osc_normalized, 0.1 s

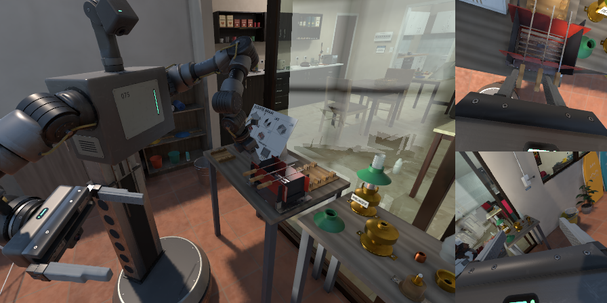R 444 -431 390, 93 32 -17, 28 -94 -21, 110. L 500 179 200, 29 32 -90, 75 -66 0, 51. Base. Camera 683 -586 634, -33 83 -45, 94 34 -4

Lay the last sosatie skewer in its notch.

[0.000, 0.000, 0.000, 0.000, 0.000, 0.000, -1.00, 0.000, 0.003, 0.090, 0.000, 0.000, 0.000, -0.53, 0.000, 0.000, 0.000]
